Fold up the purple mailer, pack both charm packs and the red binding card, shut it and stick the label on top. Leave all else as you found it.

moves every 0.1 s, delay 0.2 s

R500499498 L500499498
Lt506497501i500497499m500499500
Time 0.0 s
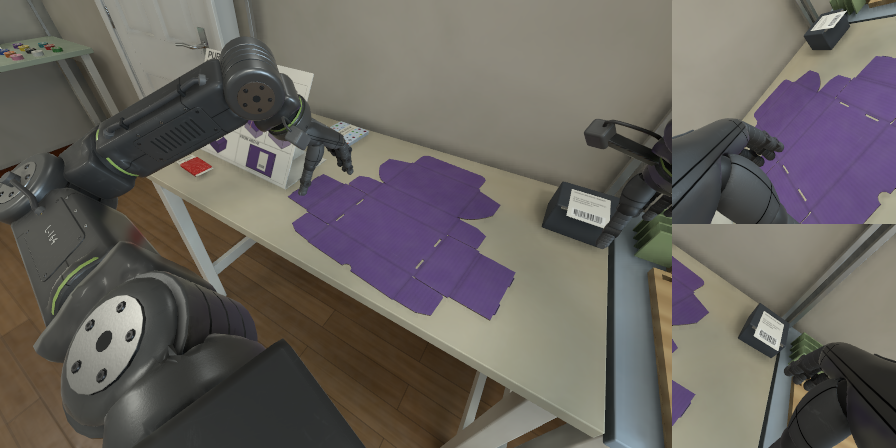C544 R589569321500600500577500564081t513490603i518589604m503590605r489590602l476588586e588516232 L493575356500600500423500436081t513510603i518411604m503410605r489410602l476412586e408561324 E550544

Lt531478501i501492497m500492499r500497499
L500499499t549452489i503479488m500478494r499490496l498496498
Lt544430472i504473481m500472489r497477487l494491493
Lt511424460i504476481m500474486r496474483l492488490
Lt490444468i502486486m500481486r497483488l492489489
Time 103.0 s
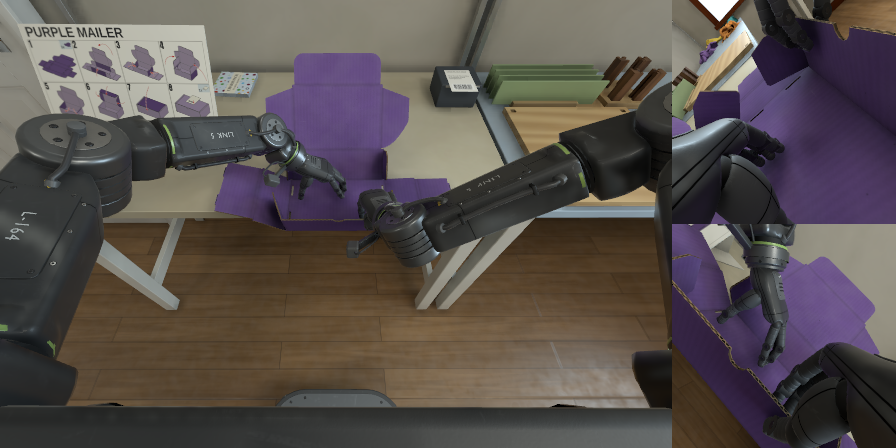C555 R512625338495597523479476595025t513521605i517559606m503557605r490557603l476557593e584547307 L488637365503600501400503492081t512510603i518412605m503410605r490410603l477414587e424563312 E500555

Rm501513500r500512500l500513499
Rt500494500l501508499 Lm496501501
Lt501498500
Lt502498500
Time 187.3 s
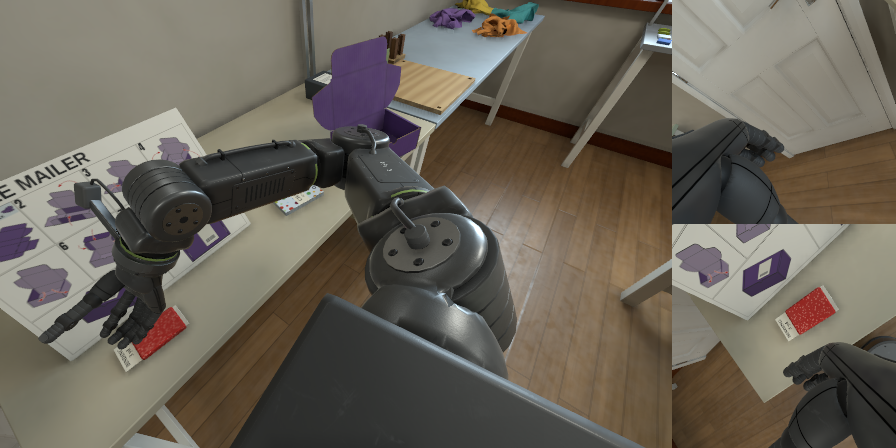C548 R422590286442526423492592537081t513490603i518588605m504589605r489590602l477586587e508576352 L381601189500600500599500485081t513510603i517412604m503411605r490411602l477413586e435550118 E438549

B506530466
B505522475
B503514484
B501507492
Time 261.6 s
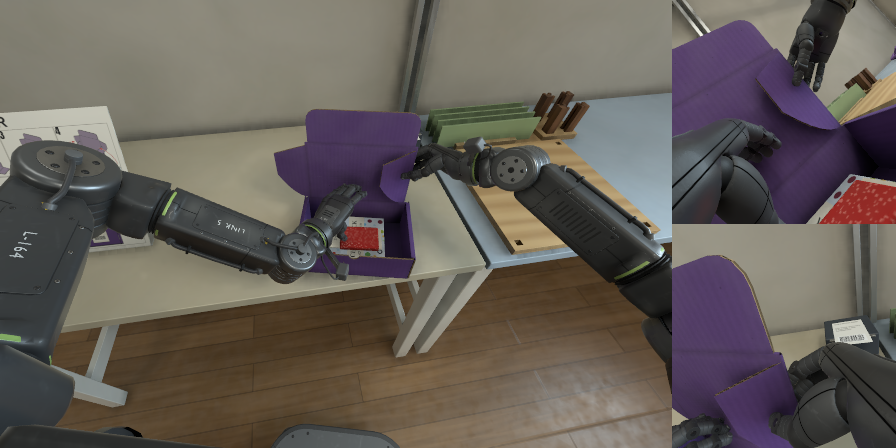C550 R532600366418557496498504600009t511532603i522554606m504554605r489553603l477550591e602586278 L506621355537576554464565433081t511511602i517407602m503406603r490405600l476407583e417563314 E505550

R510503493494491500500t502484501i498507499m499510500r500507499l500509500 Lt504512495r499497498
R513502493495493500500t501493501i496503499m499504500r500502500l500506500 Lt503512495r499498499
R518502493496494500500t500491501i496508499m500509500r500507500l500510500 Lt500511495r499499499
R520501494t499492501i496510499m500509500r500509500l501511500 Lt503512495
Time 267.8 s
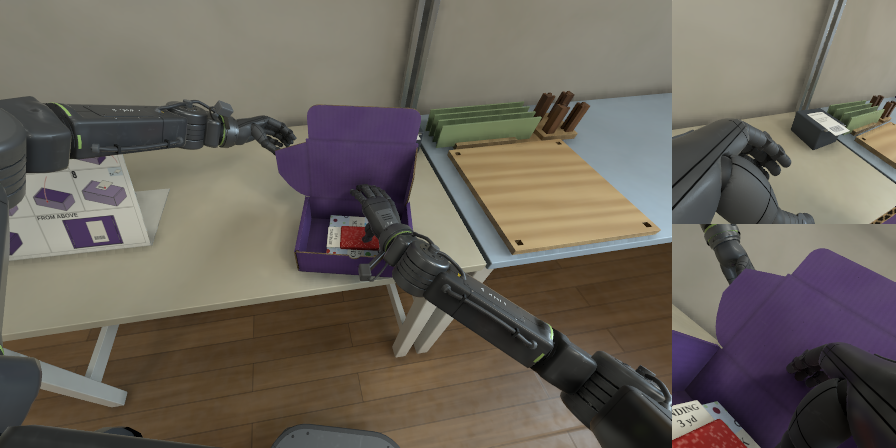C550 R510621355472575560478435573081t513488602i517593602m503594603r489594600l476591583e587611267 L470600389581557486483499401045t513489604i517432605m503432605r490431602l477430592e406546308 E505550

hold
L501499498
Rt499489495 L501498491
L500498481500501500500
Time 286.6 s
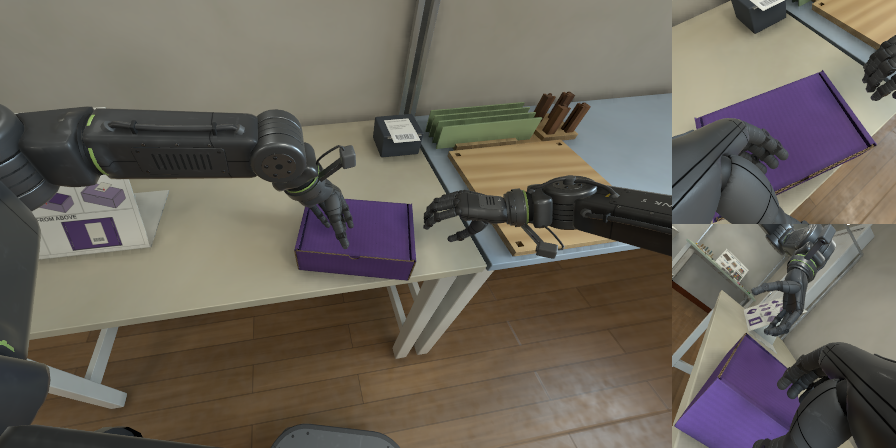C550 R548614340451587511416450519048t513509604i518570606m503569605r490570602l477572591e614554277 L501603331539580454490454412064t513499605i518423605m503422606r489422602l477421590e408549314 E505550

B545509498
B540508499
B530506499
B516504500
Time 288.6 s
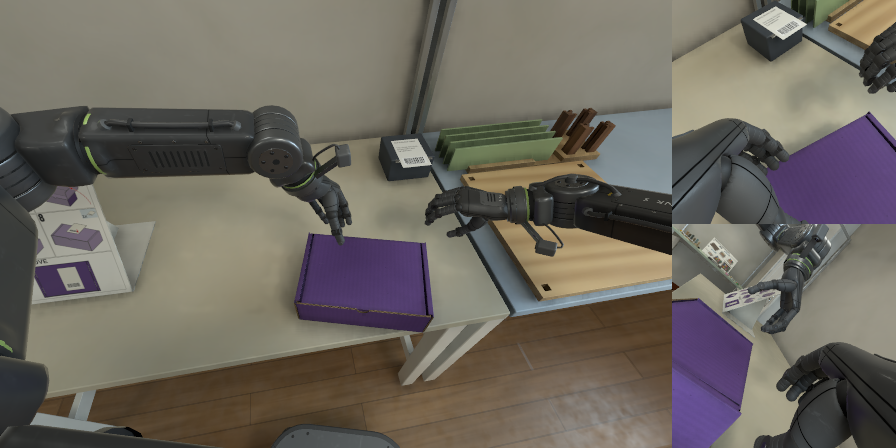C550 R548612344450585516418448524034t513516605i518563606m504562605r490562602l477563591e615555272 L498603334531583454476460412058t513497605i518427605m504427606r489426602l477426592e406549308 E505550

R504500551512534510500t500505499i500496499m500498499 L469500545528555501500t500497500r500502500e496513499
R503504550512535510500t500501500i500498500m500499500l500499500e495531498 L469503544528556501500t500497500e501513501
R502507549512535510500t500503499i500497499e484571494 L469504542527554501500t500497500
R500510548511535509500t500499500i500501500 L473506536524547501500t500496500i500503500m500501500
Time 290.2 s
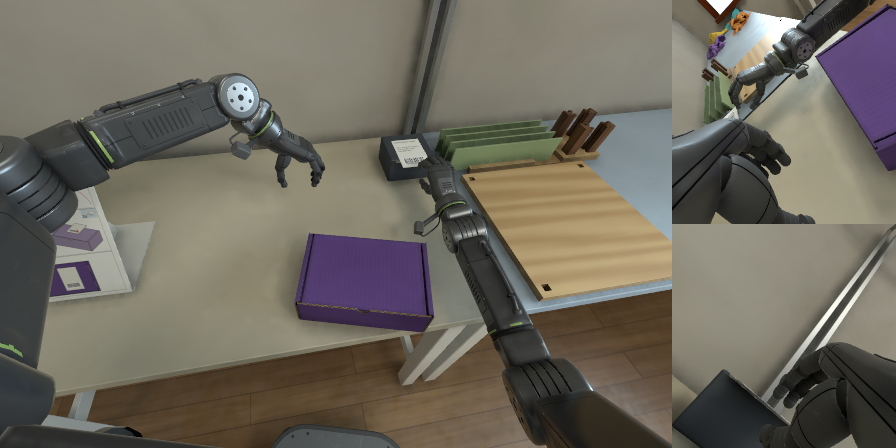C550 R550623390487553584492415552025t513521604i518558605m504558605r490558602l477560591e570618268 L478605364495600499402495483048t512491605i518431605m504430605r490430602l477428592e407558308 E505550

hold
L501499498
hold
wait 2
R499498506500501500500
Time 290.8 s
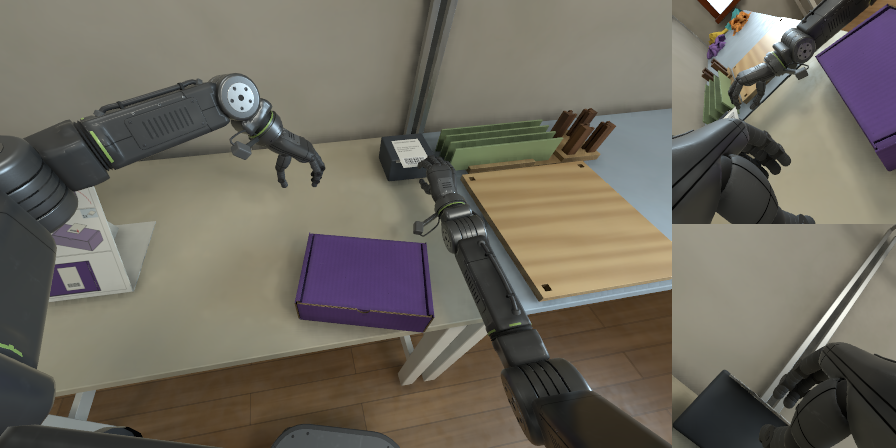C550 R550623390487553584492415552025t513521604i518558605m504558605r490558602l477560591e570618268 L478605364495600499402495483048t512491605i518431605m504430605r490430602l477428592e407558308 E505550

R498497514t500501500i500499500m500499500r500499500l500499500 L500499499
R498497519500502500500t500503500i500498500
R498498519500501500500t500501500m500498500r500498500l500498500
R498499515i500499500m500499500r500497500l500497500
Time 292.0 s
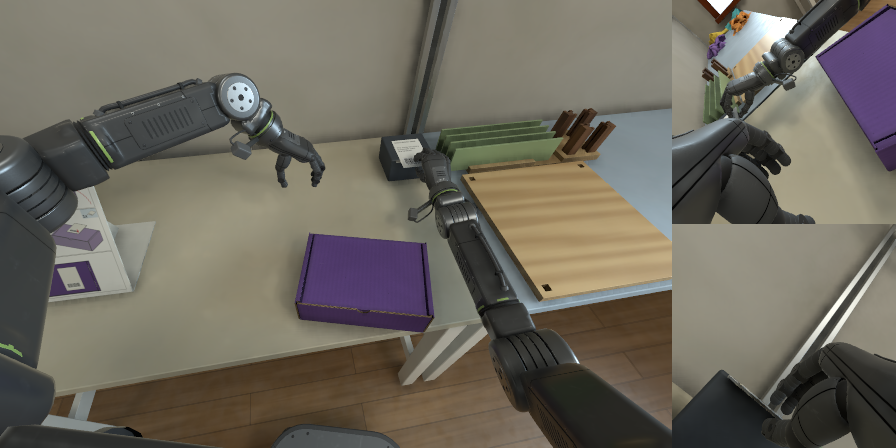C550 R549622399488553584493415553010t513527605i518550605m504549605r490547602l477549592e566614277 L478605364495600499402495483048t512491605i518431605m504430605r490430602l477428592e407558308 E505550

Rt500504500i500494500m500495500
Rt500505500m500495500
Rt500506499i500499499m500500499
R500500499t500504499i500497499m500498499r500497500l500497500
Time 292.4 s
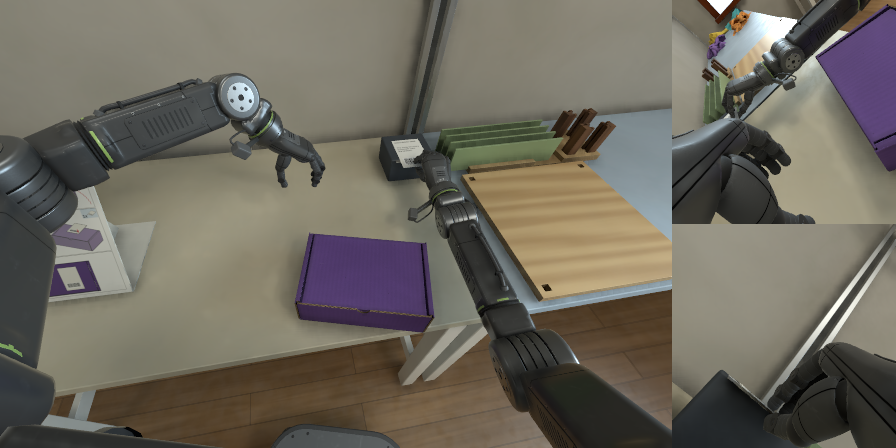C550 R549622399488553584493415552003t513530605i518545606m503545606r490543603l477544592e566614277 L478605364495600499402495483048t512491605i518431605m504430605r490430602l477428592e407558308 E505550

Rt501509497i499494498m500496498r500495500l500495500
Rt501509497r500498499
Rr500497499
Rt501511496r500497498
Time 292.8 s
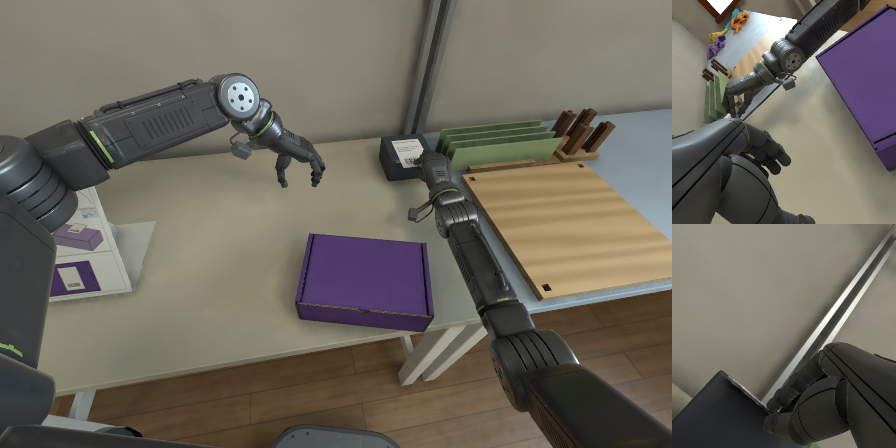C550 R549622399488553584493415552001t513530605i517543606m503544606r489542603l476540592e566614277 L478605364495600499402495483048t512491605i518431605m504430605r490430602l477428592e407558308 E505550

Rt501512496i500495498
Rt501513496i500494498m500496498
Rt501513495r501496498
Rt501515495i499493498
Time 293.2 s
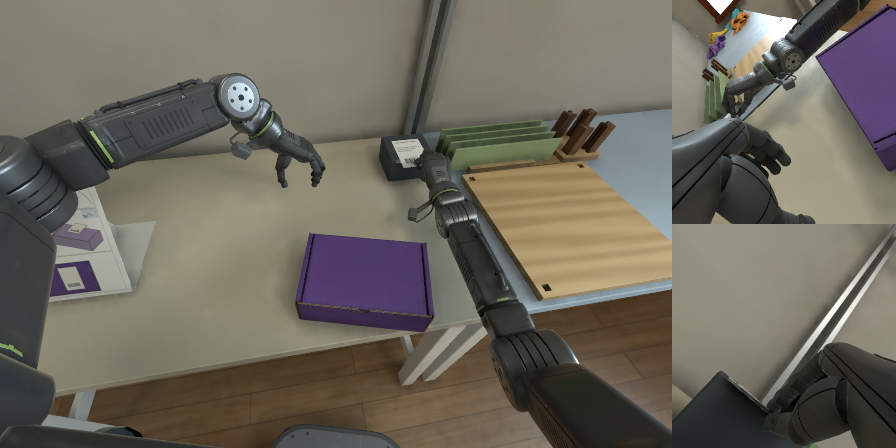C550 R549622399488553584493415552000t513531605i518543606m503544606r489542603l477539592e566614277 L478605364495600499402495483048t512491605i518431605m504430605r490430602l477428592e407558308 E505550

R500500499
R500495499
R500489499
R501479499
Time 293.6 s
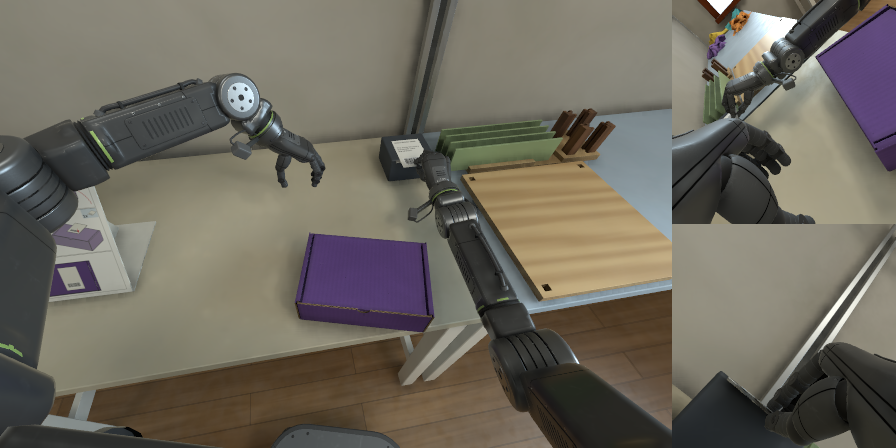C550 R549622399488553584492415552000t512532605i517543606m503544606r489542603l477539592e566614277 L478605364495600499402495483048t512491605i518431605m504430605r490430602l477428592e407558308 E505550

R501471499
R501463498
R500457497t501510496i500491497m501496498r500499500
R500451498
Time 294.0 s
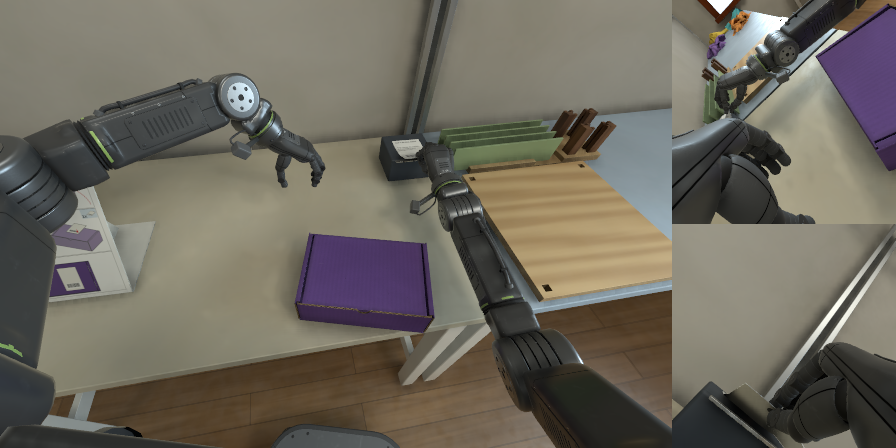C550 R549612399488553584493415553000t512535604i517543606m503544605r490538601l477539592e568613277 L478605364495600499402495483048t512491605i518431605m504430605r490430602l477428592e407558308 E505550

R500447499
R500448498
R500452495498500499500
R499458491485498495500
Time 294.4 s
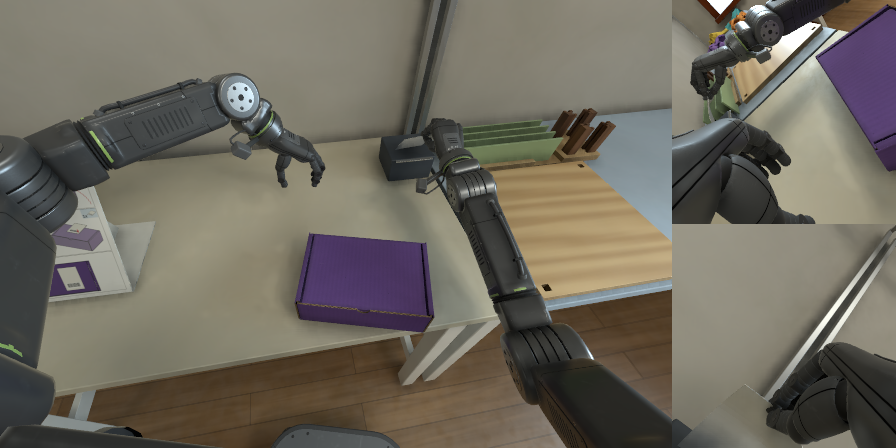C550 R549596399488553584493415553000t512534604i518542605m504544605r489538601l477539592e570611279 L478605364495600499402495483048t512491605i518431605m504430605r490430602l477428592e407558308 E505550

R494464485471495490500
R481471472464495486500e531455526
R468478459467496486500e515464522
R458485449478499490500e500486512
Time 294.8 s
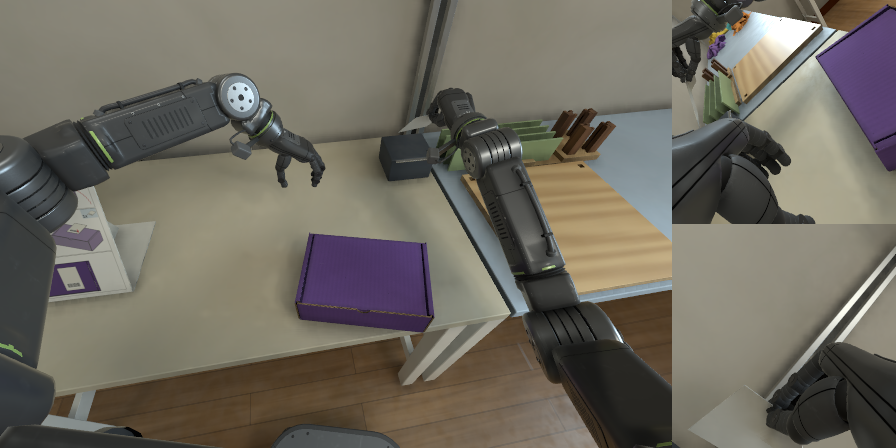C550 R547584394491574567484432572000t512534604i518541605m504544605r489538601l477539592e579600285 L478605364495600499402495483048t512491605i518431605m504430605r490430602l477428592e407558308 E505550

R454491446491502495500t502511496i498494498e490505501
R452499445506506500500
R453506445519509505500
R455516446529512509500
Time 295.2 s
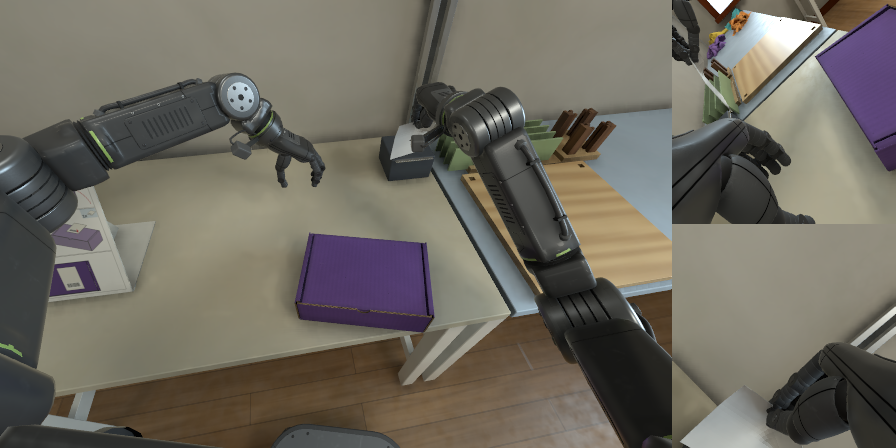C550 R533581377499584555480446582000t512534604i517542605m504544605r489538601l477539592e578600286 L478605364495600499402495483048t512491605i518431605m504430605r490430602l477428592e407558308 E505550

R459525449534512512500
R469531460529510510500
R480531473519506506500
R490523487510502502500
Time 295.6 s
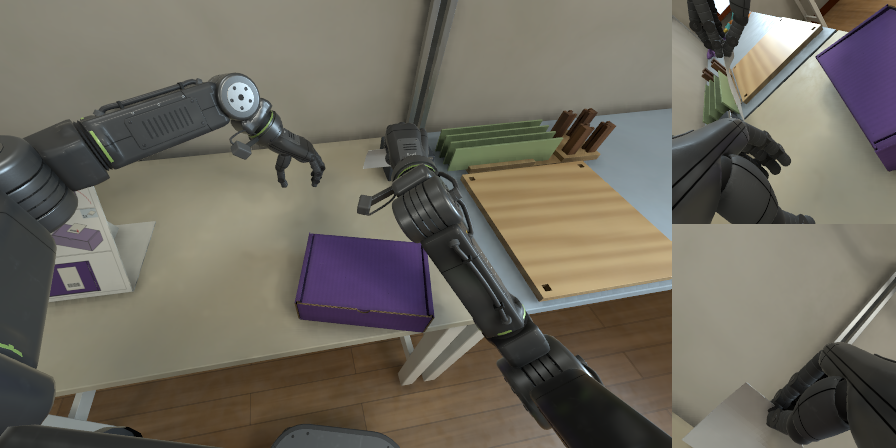C550 R519587361500560580498420560000t512534604i517542606m504543605r489538601l477539592e566620268 L478605364495600499402495483048t512491605i518431605m504430605r490430602l477428592e407558308 E505550

hold
R499504498501500500500
R501501499
hold
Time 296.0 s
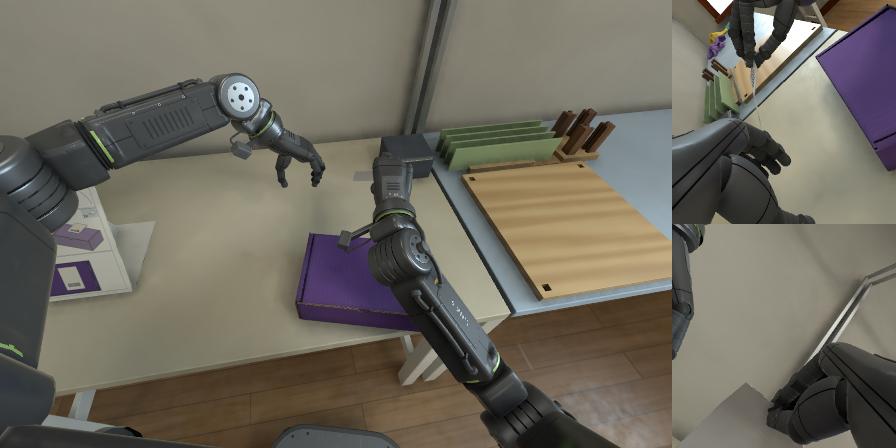C550 R516593358501553585500415553000t512534604i517542606m504543605r489538601l477539592e563624260 L478605364495600499402495483048t512491605i518431605m504430605r490430602l477428592e407558308 E505550

hold
hold
hold
R501499498
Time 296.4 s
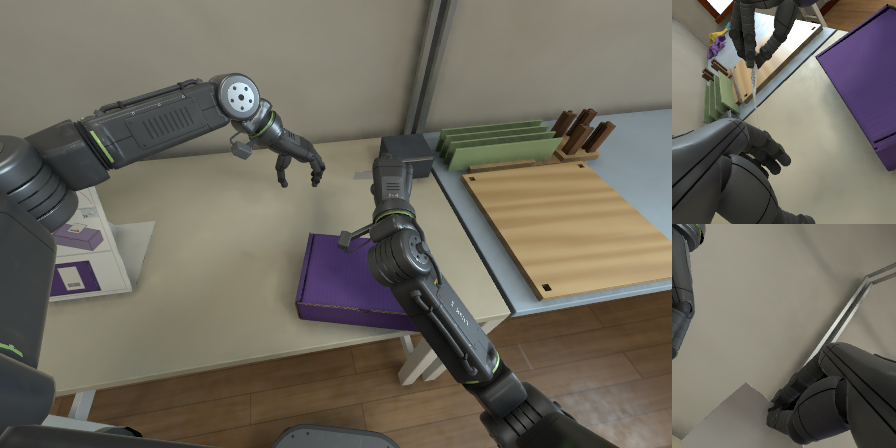C550 R516593358501553585501415553000t512534604i517542606m504543605r489538601l477539592e563624260 L478605364495600499402495483048t512491605i518431605m504430605r490430602l477428592e407558308 E505550

R501499498
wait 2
B499500500
B492503497
B479508492
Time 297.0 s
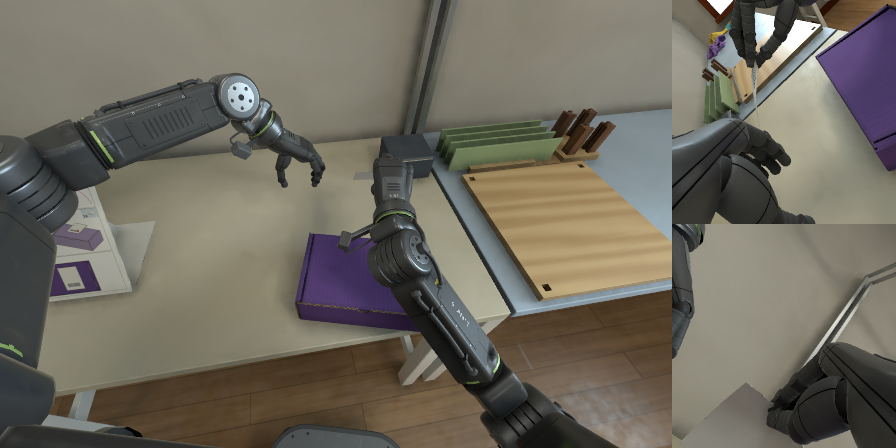C550 R517593358501553585501415553000t512534604i517542606m504543605r489538601l477539592e563624260 L478605364495600499402495483048t512491605i518431605m504430605r490430602l477428592e407558308 E505550

B464514486
B453518482
B446521480
L499499498 B445521480
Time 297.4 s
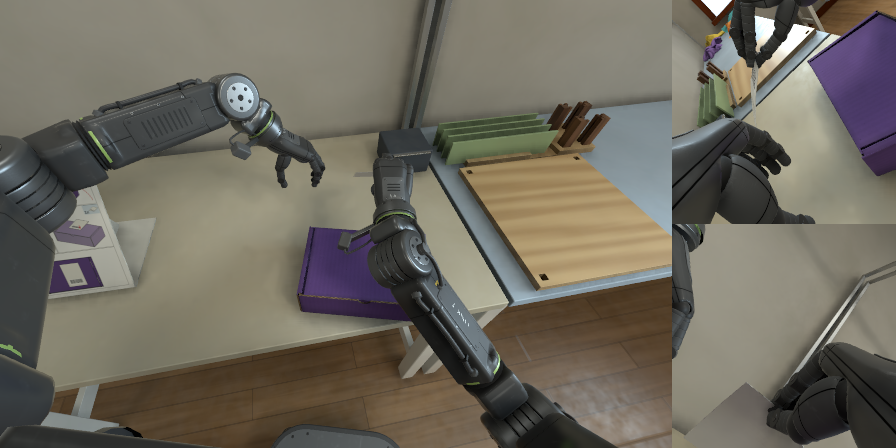C551 R516593357501554584501416554000t512534604i517542606m504543605r489538601l477539592e561624254 L478605363495600499402495483048t512491605i518431605m504430605r490430602l477428592e405558304 E505550

B449520481
B457516484
B470511488
B485506494
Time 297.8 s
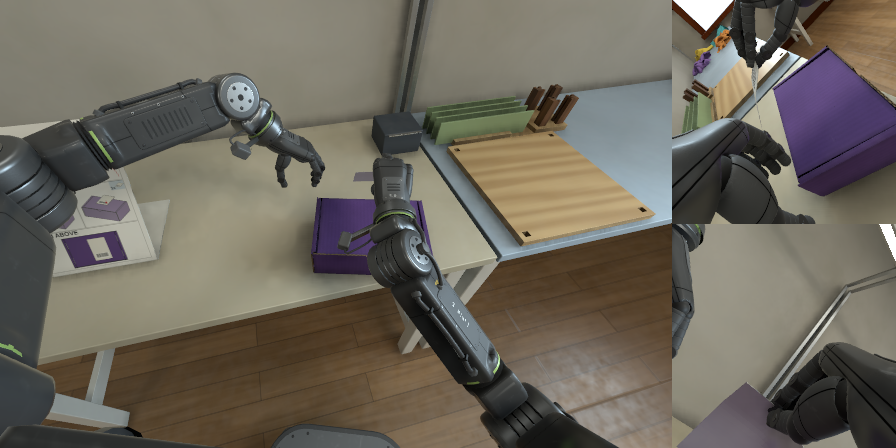C550 R517592358501553585501415553000t512534604i517542606m504543605r489538601l477539592e563624261 L478605365495600499402495483048t512491605i518431605m504430605r490430602l477428592e408558310 E505550

hold
hold
hold
hold
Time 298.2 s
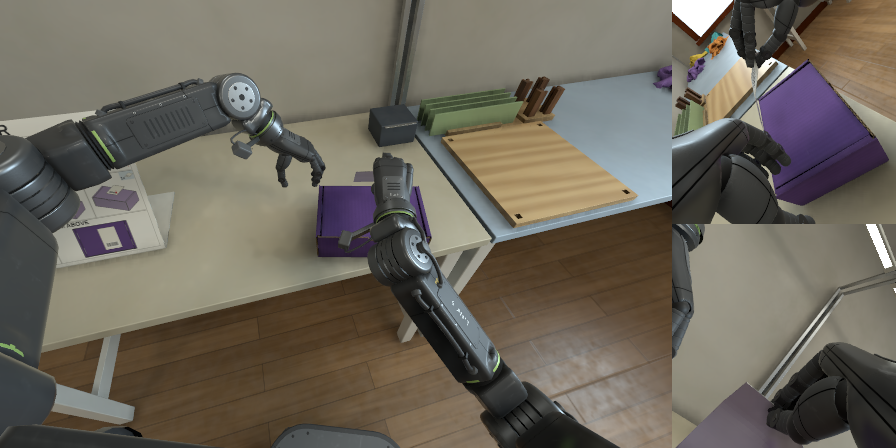C550 R517593358501553585501415553000t512534604i517542606m504543605r489538601l477539592e563624260 L478605365495600499402495483048t512491605i518431605m504430605r490430602l477428592e408558309 E505550

hold
hold
hold
hold
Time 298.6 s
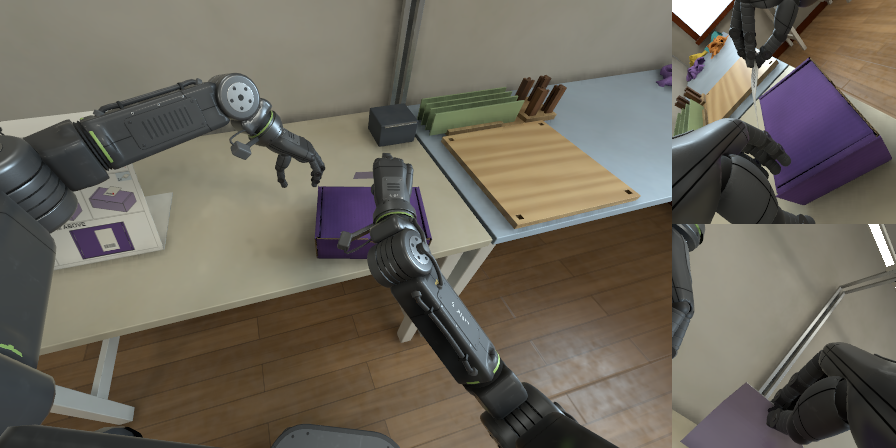C550 R517592358501553585501415553000t512534604i517542606m504543605r489538601l477539592e563624260 L478605364495600499402495483048t512491605i518431605m504430605r490430602l477428592e407558309 E505550

hold
hold
R500508495e505500497
R501517493e506502491
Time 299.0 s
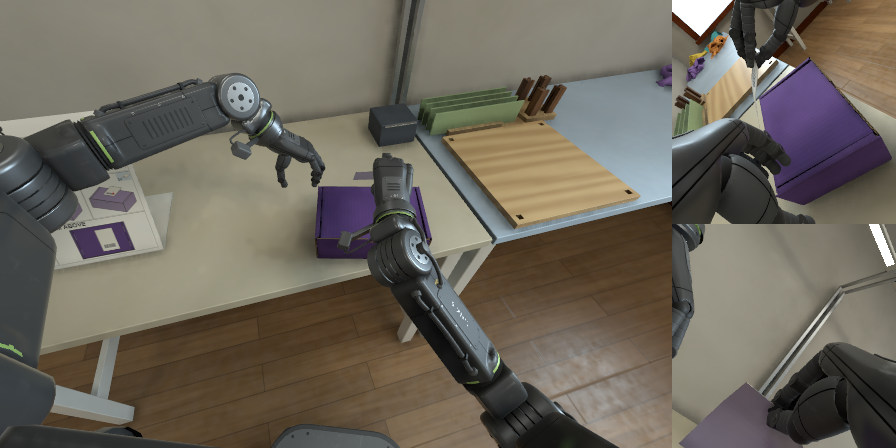C550 R517593358501553585501415553000t512534604i517542606m504543605r489538601l477539592e563624260 L478605364495600499402495483048t512491605i518431605m504430605r490430602l477428592e407558308 E505550

R501524493e505504487
R501525495500501500500e501505486
R500523492499501500500
R500520487498500500500
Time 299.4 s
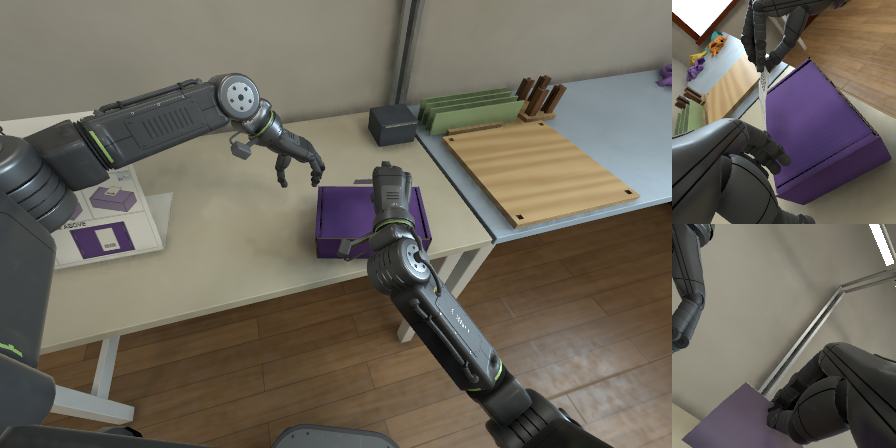C550 R517598356501553585501415553000t512534604i517542606m504543605r489538601l477539592e564625256 L478605364495600499402495483048t512491605i518431605m504430605r490430602l477428592e407558308 E505550

R500519484496500500500
R500519483495500500500 L504500499
R500521485494500500500 L521505498
R501523487492500500500 L541512498
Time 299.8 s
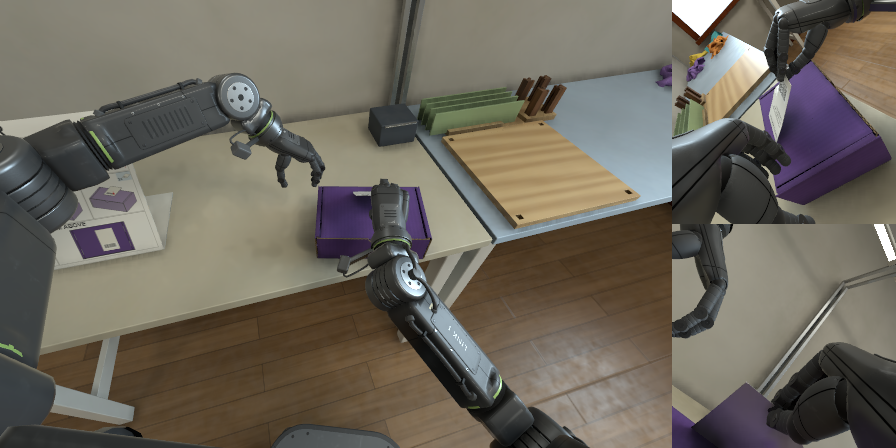C550 R517606352502556583501417556000t512534604i517542606m504543605r489538601l477539592e565627250 L478605364495600499402495483048t512491605i518431605m504430605r490430602l477428592e407558309 E505550

R501523490491500500500 L556517498500501500500
R502522492490500500500 L561520498e544508517
R501515494493500500500 L561523498
R500507497496500500500i500492497r501498499 L556524498
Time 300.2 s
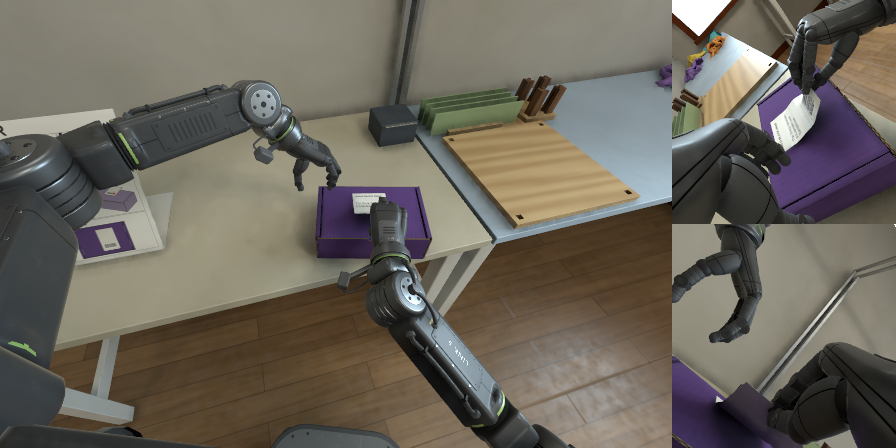C550 R517614348502563578501422563000t512534604i517542606m504543605r489538601l477539592e565628246 L491609364495600499401495484048t512491605i518431605m504430605r490430602l477428592e418561314 E505550

R500502499 L540523498501500500500
L521519498
Ri500493497m500498499 L506516499
L500512499
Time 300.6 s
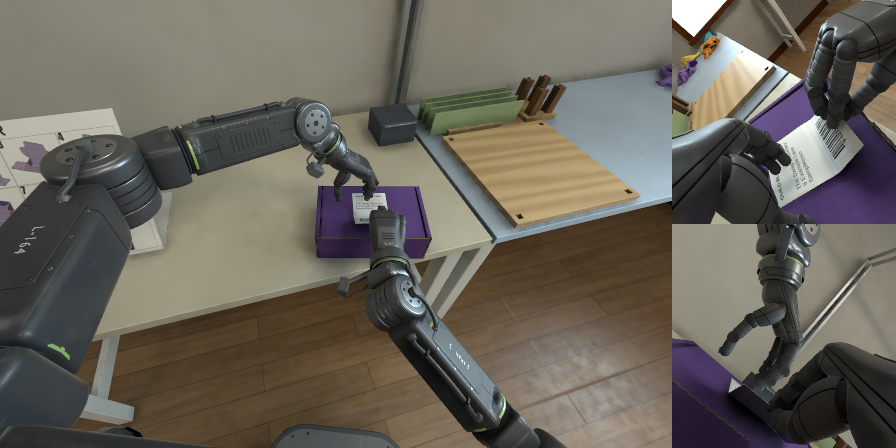C550 R516617347502567574501426567000t513533604i517542605m504543605r489540602l477539592e565628246 L508617364494600499401494484048t512491605i518431605m504430605r490430602l477428592e430564317 E505550

hold
L499508499
Rt501511496i499494498r501496498 Li500498501
hold
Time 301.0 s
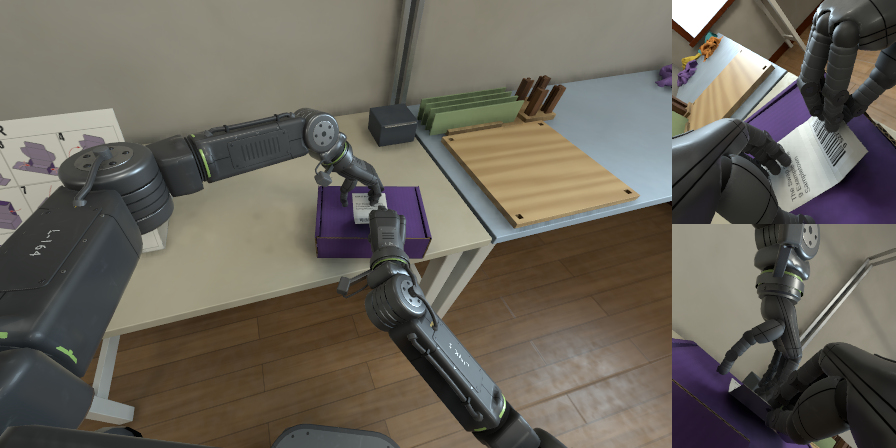C550 R516617348502567574501426567000t513533604i519542605m503543605r489540602l477539592e565628247 L509620364496600500401496484047t512491605i518432605m504431605r490430602l477428592e431566317 E505550

hold
Li500497500
Rt501508497i499496498m500499499r501497498 Lm500498501
R500499500t500503499i500499500m500499500r500499499 Li500496500
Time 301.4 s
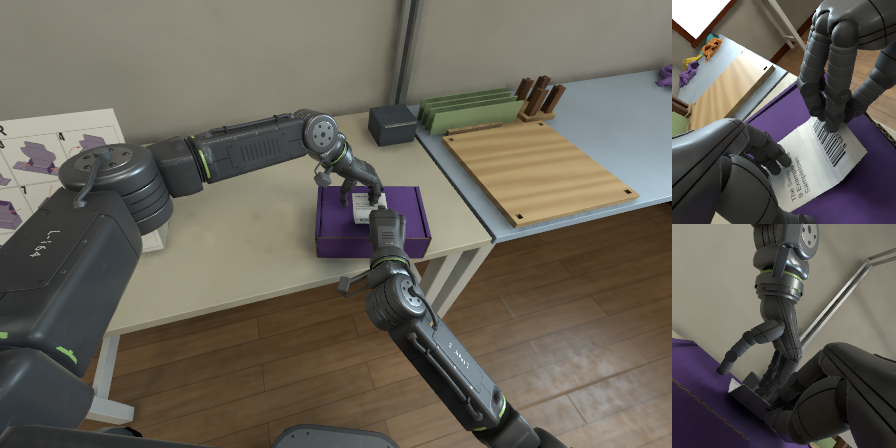C550 R517617348502567574501426567000t513533604i519542606m503543605r489540602l477539592e565628247 L509619364497600500401497484047t512491605i518432605m504431605r490430602l477428592e431566317 E505550

R500497500t500499500i500501500m500501500r500501500
Rt500499500m500502500r500501500l500502500
R500497499t500498500i500502501r500502500l500503500 Li499495500m499497501
R500498497t500498500i500503501m500503500r500503500l499504500
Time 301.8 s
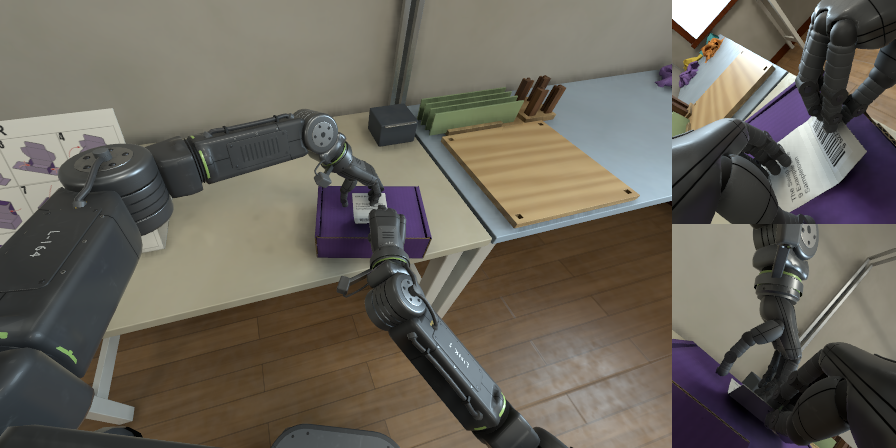C550 R516616348502567574501426567000t513532604i519543606m503544605r489541602l477540592e565628247 L509619364497600500401497484047t512491605i518432605m504431605r490430602l477428592e431566317 E505550

R501498495t500494499i500507500m500506500r500507500l499506500
R501498492t500488499i499508499m500511500r500516501l500515500
R500498488t500496499i499504499m500502500r500505500l500507500e504499494 Li500495501
R500497482t499493499i500507499m500504500r500507500l501508500 Lm500497502
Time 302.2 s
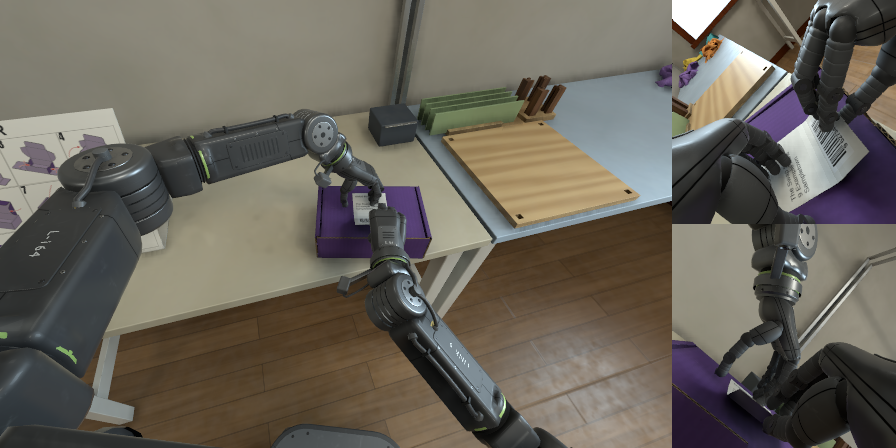C550 R517616347502567574501426567011t513525604i518548606m503550605r489548602l476547592e566628246 L510620364497600500401497484048t512491605i517431605m503431605r490430602l477428592e431566317 E505550

R500497478t499494499i500505500m500502500l501505500
R502493470t500488499i500510500m500509500r500508500l500509500
R505488463t500482498i500513500m500514500r500509500l500512501 L498507499i498499500m499496502
R518486467t500490500i500512500m500512500r500510500l500513500 L498506494i498500500
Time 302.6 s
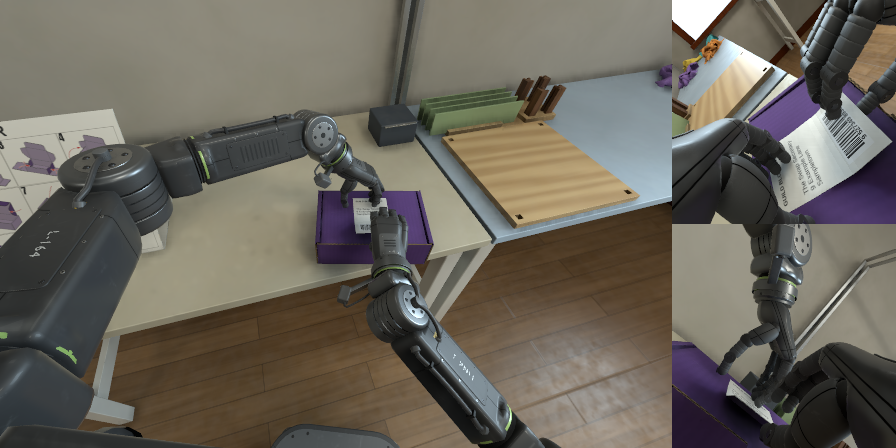C550 R517615339501567575501425567029t513516603i518558605m503557605r489557602l477558592e567628242 L510620364497600500401497485050t512491605i518427606m504431605r490430602l477428592e431566317 E505550

R534487476t500498501i500507500m500508500r500509500l501508500e534491480 L498505488i498501500
R554488485l500504499e553481481 L499505479i499502500
R568489489e565471479 L499505471i500503500
R570490492l500501500e564465479 L499505467i501503500
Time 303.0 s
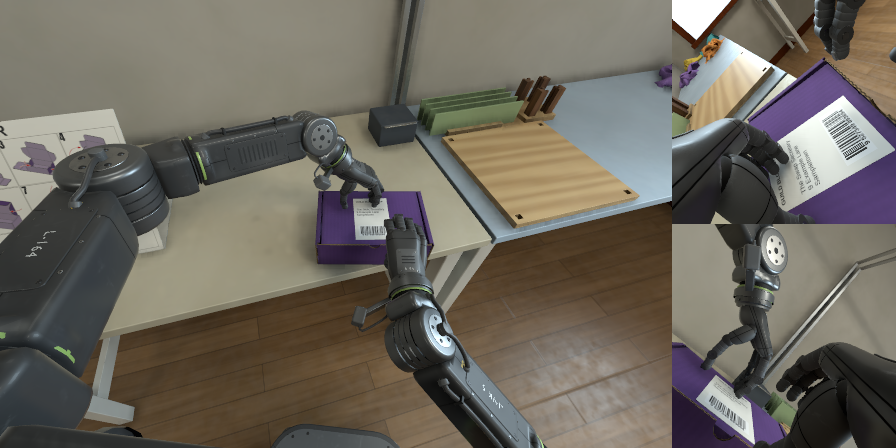C550 R526611331501567574501426567045t513509604i518567605m503567605r489567602l477569592e578626234 L509620361497600500401497484050t512491605i516427606m502429605r490430602l477428592e428565316 E505550

R561491495t500501500e554465481 L498505467m502499502
R538494498 L498505470
R518497500 L498505474
L498505481m502500501
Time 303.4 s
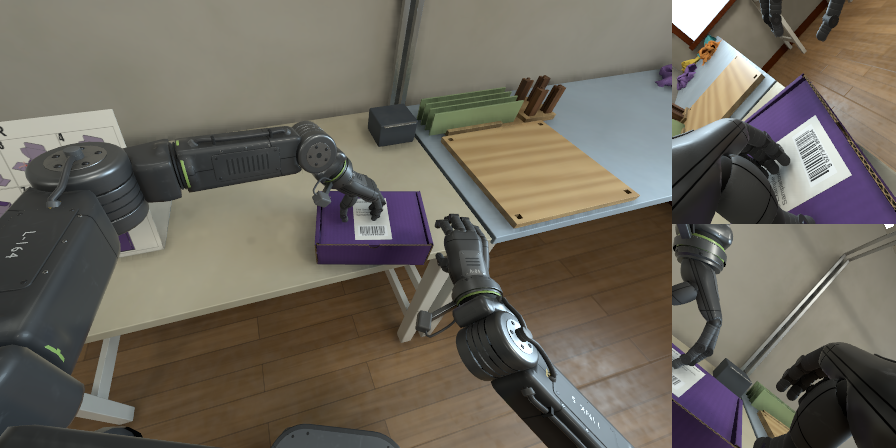C550 R547608329501567574501426567044t513511604i518567605m503567605r489567602l477570592e597614227 L509620351496600501401496484049t512491605i517430606m502429606r490430602l477428592e422564315 E505550

hold
Lm503501501
hold
hold
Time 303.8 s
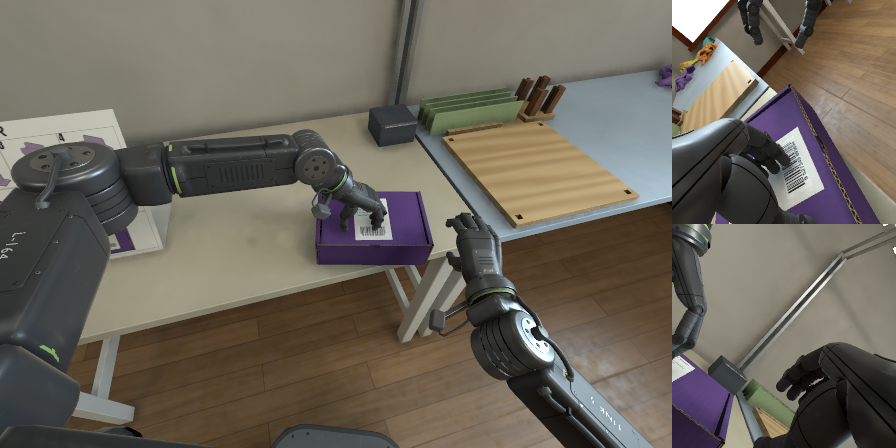C550 R549608329501567574501426567044t513511604i518567605m503567605r489567602l477570592e598614227 L509620347496600500401496484049t512491605i517430606m503429606r490430602l477428592e421564315 E505550

Lm502501501
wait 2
Lm501501501
hold
Lm500501501
Lm500502501
L498504498m500502500
hold
L498506499e503500501
L497508501e503500501
L496508505
R499500500 L495508510i501500500
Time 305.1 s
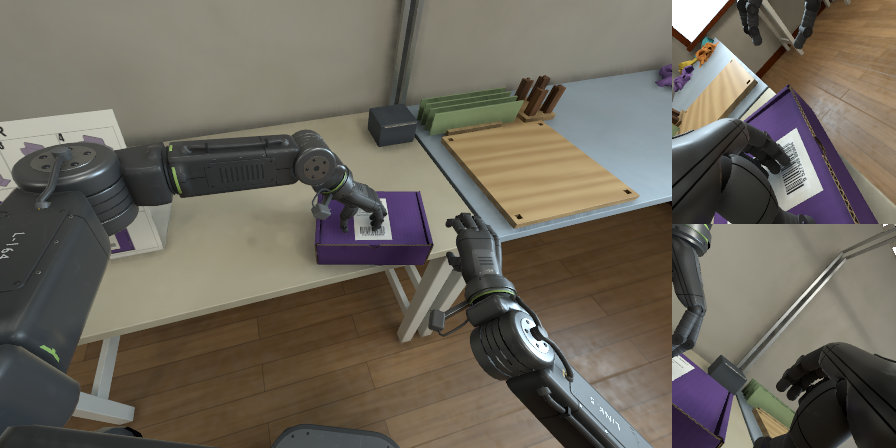C550 R548608329501567574501426567044t513511604i518567605m503567605r489567602l477570592e597614227 L509620347496600500401496484048t512491605i517430606m504430605r490430602l477428592e421563315 E505550

L493508516
L492508520
L491508522i498501500
L492508521m499499502
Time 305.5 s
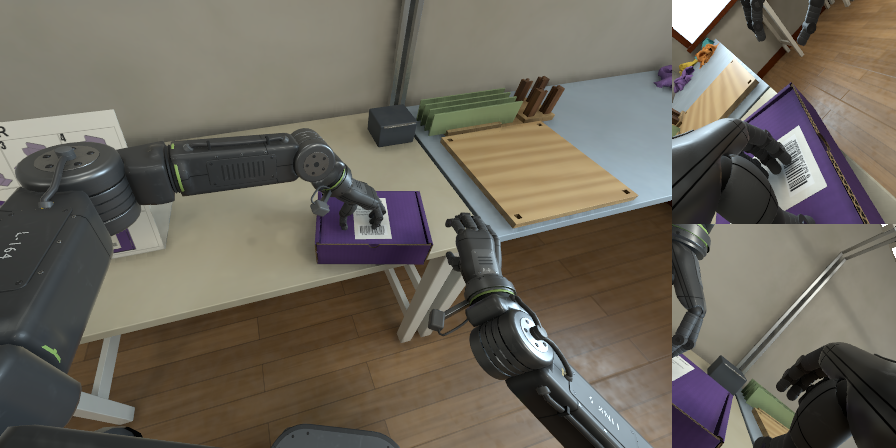C550 R548608330501567574501426567044t513511604i518567605m503567605r489567602l477570592e597614228 L508620351497600500401497485048t512491605i520430605m505432605r490430602l477428592e422564316 E505550

L493508517i497502500m498498502
L494508513
Li497503500m498496502
L495509506
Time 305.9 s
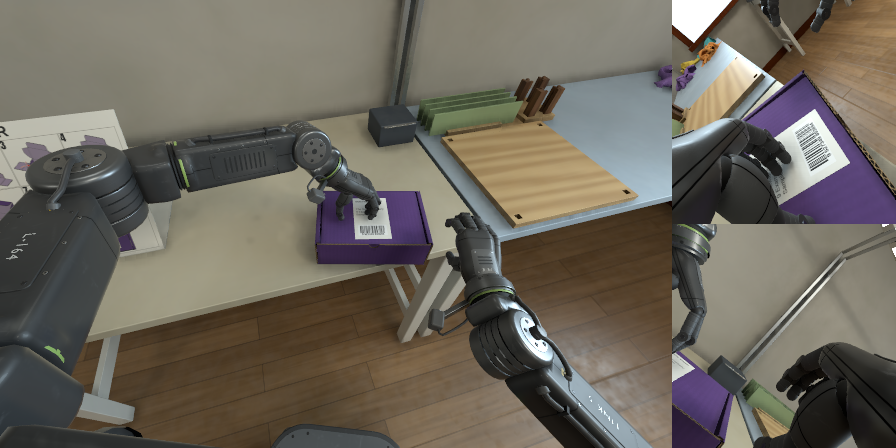C550 R548608330502567574501426567044t513511604i518567605m503567605r489567602l477570592e597614228 L507620357497600500401497485047t512491605i519429605m504434605r490430602l477428592e424565316 E505550

L496509503m498495502
Lm498494502
hold
R498502500499500500500t500503500i500497500m500497500r500497500l500498500 L496507502m498493502
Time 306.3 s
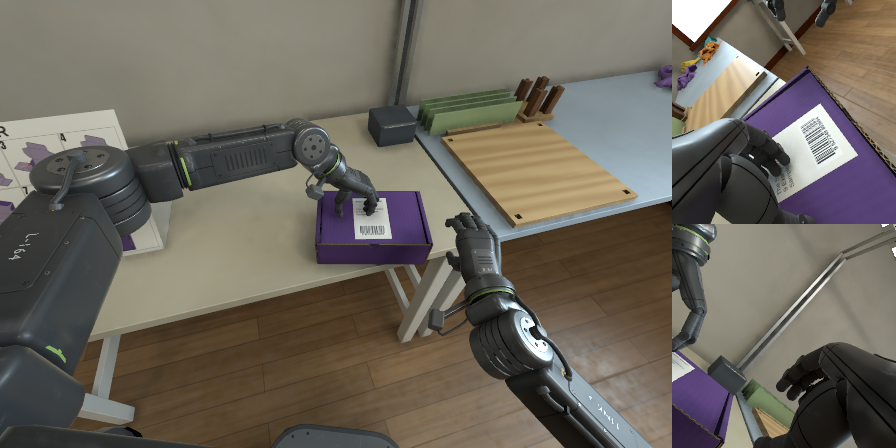C550 R548608330501567574501426567044t513511604i518567605m503567605r489567602l477570592e597614228 L506620358497600500401497485047t512491605i517430605m503433605r490430602l477428592e424565316 E505550

R492509497495500500500t500509500i500492500m500492500r500491500l500492500 L497498502
R485517494491499500500t500503500i500497500m500497500r500494500l500494500 L494486500m498493502
R475527492488499501500t501511498i500495499m500498499r500495500l500494500 L483469493i500502500e481480496
R468532490488499500500t500501500i500498500m500498500r500498500l500499500 L468454482500498501500i501499500m501500500e464472490
R462535491490499500500t500503500i500495500m500496500r500496500l500496500 L452453475m502503499e449473481
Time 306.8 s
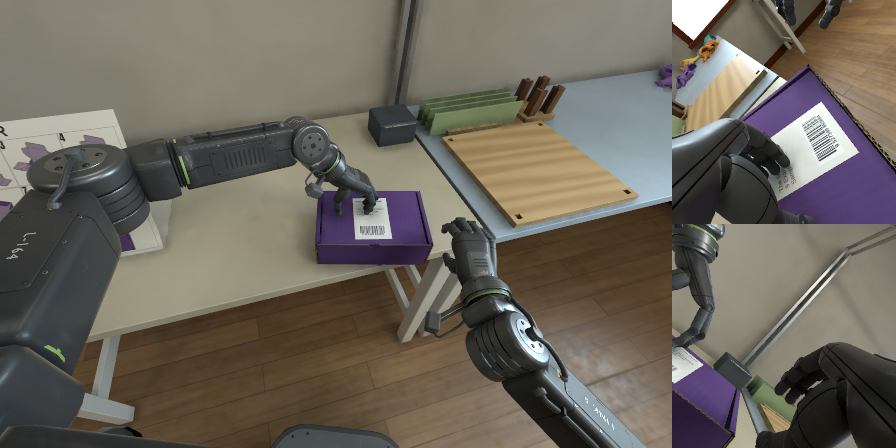C550 R545612328501572570501430572033t513516604i518562605m503562605r489561602l477563592e595616227 L505618357496600499401496484049t512491605i516432605m502427606r490430602l477428592e422563315 E505550

R460536495t499501501l500496500e479516504 L442461475i501498500m502504499e446480475
R458537503t500503500i500497500m500496500e463520505 L433472478e445488468
R461535509t500507499i500496499m500498500 L430479482e447492465
R472526514499500501500t502519494i499490497m500495498 L435487486
